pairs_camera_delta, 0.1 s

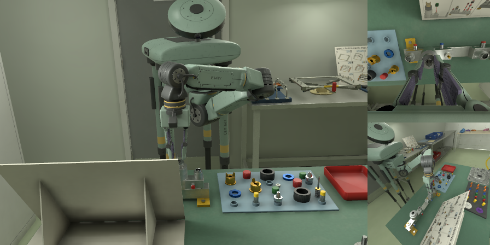R -19 95 1015, 4 95 32, -100 2 8, 24. Base. Camera 1425, -5 -95 -32

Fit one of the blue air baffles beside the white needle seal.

position x=+2 y=-33 z=-11 rotation rx=+0.0 ry=-0.2 rz=-0.1 | base forward=+0 left=+0 turn_left=+0.0
